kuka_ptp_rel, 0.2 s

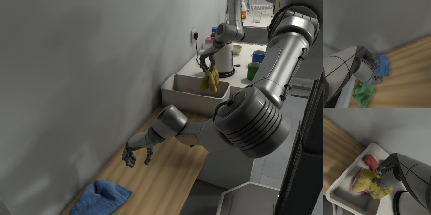R joints 87 69 -140 144 8 -61 127, 415 -246 227, -17 0 -99, 98 -4 -17, 2, tips 18 44 133, 24 61 135, 7 62 135, -11 56 132. L joints 17 84 -64 120 3 -48 101, 500 450 173, 7 1 -100, -96 -26 -7, 32, tips 15 -27 134, 25 -75 135, 7 -75 135, -11 -75 131. Torso joints 926. Camera 139 1014 818, 35 -77 -54, -92 -38 -6

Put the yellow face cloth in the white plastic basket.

R: PTP_REL {A1 -1.61, A2 -1.87, A3 -2.78, A4 -0.08, A5 -3.90, A6 -1.53, A7 4.08}
R: GRIP(0.4)
L: GRIP(31.7)
